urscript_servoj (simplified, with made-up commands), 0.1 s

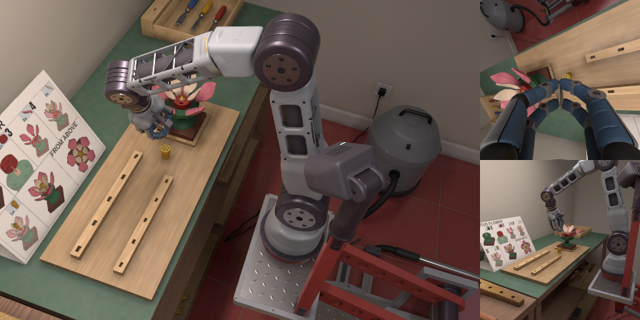R joints -1 10 114 -25 66 -58, 716 -91 214, -13 -40 -91, 29 86 -42, 0, tips 18 -8 146, 18 6 146, -18 6 146, -18 -8 146. Torso joints 352. Base. Camera 356 687 1147, 11 -62 -78, -96 -28 9
servoj([-0.0189, 0.1792, 1.9939, -0.4435, 1.1583, -1.0057])
rq_move(255)
set_thumb([0.018, -0.008, 0.146])
set_index([0.018, 0.006, 0.146])
set_middle([-0.018, 0.006, 0.146])
set_ring([-0.018, -0.008, 0.146])
set_torso([0.352])
set_base([0.000, 0.000, 0.0000])

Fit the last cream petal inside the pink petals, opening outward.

servoj([0.1235, 0.1015, 2.0455, -0.5179, 1.0141, -1.3530])
set_thumb([0.018, 0.005, 0.140])
set_index([0.018, -0.014, 0.136])
set_middle([-0.018, -0.011, 0.137])
set_ring([-0.018, 0.009, 0.138])
set_base([0.000, 0.000, -0.0001])
